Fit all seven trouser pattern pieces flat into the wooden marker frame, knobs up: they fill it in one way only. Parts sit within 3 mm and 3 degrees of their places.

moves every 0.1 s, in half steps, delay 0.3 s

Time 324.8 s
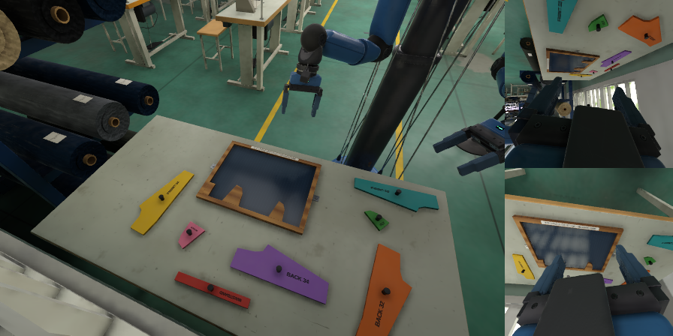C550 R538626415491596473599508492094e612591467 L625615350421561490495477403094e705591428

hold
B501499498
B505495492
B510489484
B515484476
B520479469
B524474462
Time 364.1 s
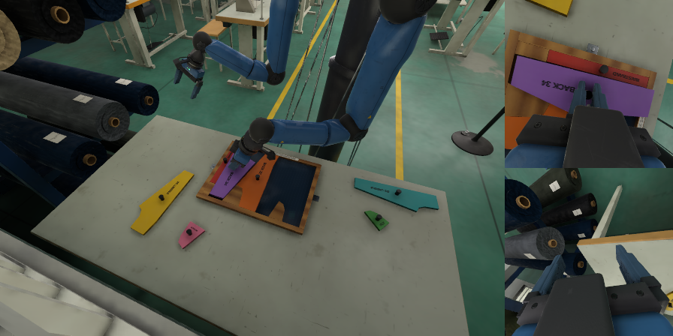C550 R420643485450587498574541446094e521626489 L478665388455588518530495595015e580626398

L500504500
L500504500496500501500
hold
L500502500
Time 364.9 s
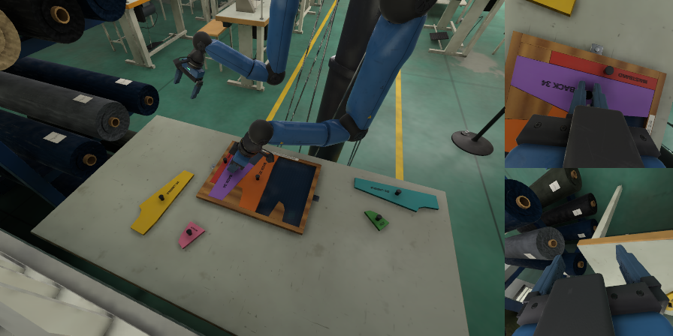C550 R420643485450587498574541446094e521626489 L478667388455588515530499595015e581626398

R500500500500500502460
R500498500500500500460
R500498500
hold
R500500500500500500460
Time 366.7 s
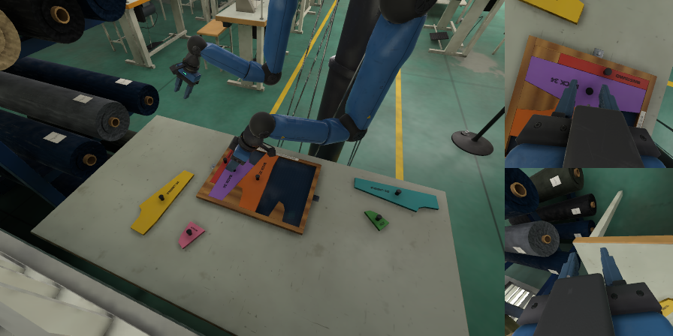C550 R415647478453588501582544462042e514626488 L478658384454588512522498597042e580626398

R477516449519474491500 L513492446506462499500
R481514448521472491500 L515490447506464499500
R483512448521472493500 L515488447506464499500
R484512446521474493500 L517488447506464499500
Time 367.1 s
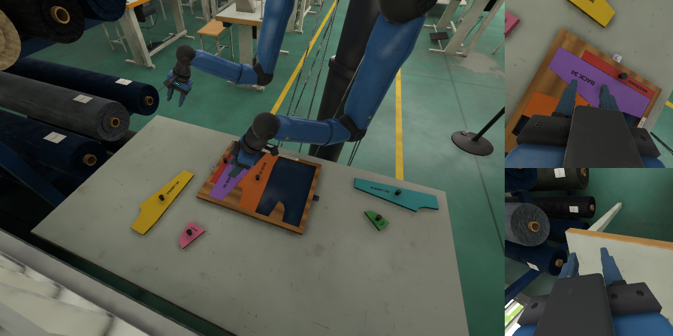C550 R408651466458591507590542489042e505624483 L481655372453588503493493600042e580626397

R486512445521474493500 L519488449504462501500
R488512445521474493500 L521488449504462501500
R492508445519474491500 L523488450506464501500
R494504444519474491500 L523488450506464501500
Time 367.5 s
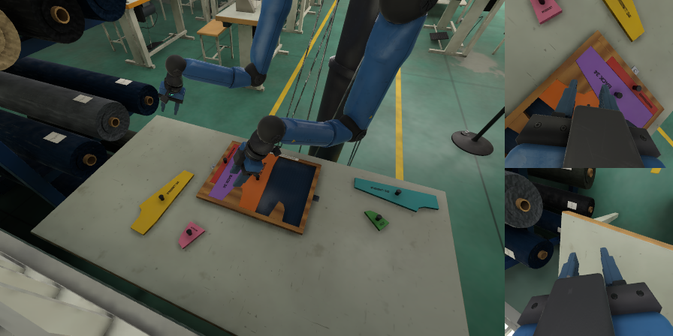C550 R405654456461591513592537512042e498621477 L484653362453588495470489595042e580626397

R496502444521474491500 L524488452505464503500
R498502444521474491500 L526488452505464503500
R500500443521474491500 L528488454505464503500
R503500445521474493500 L528488454505462503500
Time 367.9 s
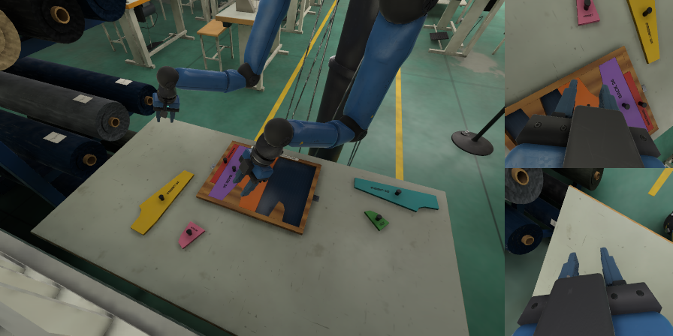C550 R403655442464591522589526538042e492618470 L490650349455588485442484580042e580626397

R505502445523474493500 L530488455505462503500
R507502449521476491500 L532486455505464505500
R508502456517480492500 L532486455505464505500
R506506467513484494500 L531488461505466503500
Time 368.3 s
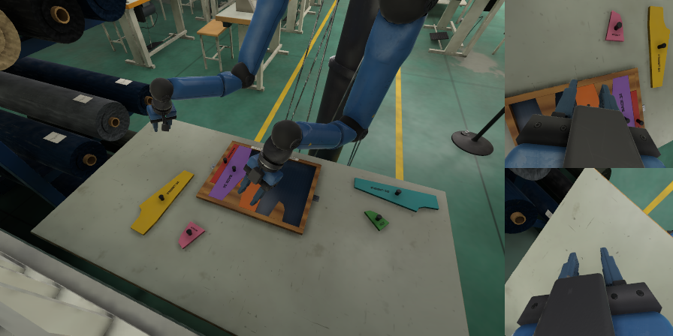C550 R404656430464588530580512559042e487613461 L496647339458587476422479559042e580626397

R505510477510490497500 L528488468505470503500
R504508487506494497500 L523490475503478504500
L516494482500484502500
L509496491500490502500
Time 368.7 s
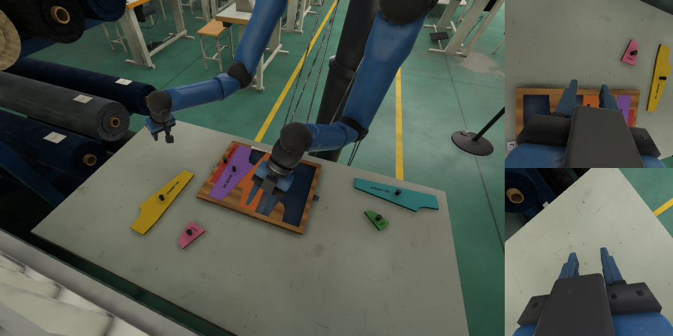C550 R405657422465586536572501569042e485610454 L503644330462587469411474537042e580626397

L504498497
hold
hold
hold
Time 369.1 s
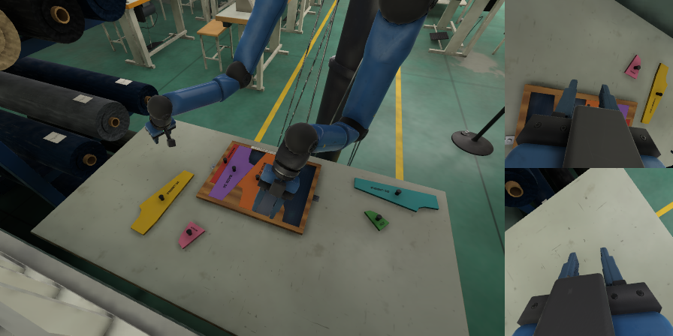C550 R405658421465586536572500570042e485609454 L505644328463587466409472529042e580626397

B500496506
B500489515
R498500500 B500481526
B500474536
B501467546
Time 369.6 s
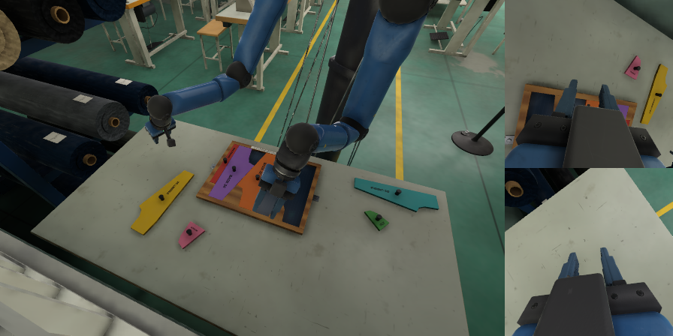C550 R405658420464586536571500571042e484609454 L506644328463587466408472528042e581626399

B502461555
B502456562
B502452568
B503449573
